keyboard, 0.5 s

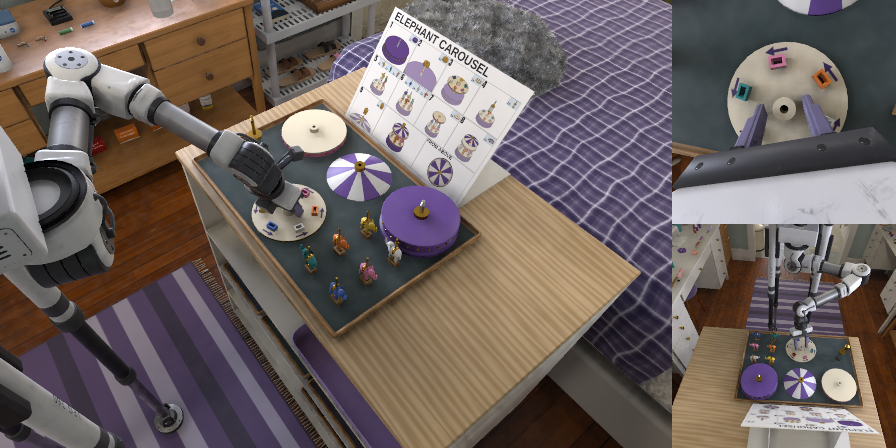R -109 829 702, 20 92 33, 86 -1 -52, 50. Base. Camera 858, 0 79 62, 100 0 0

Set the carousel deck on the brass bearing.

> x49
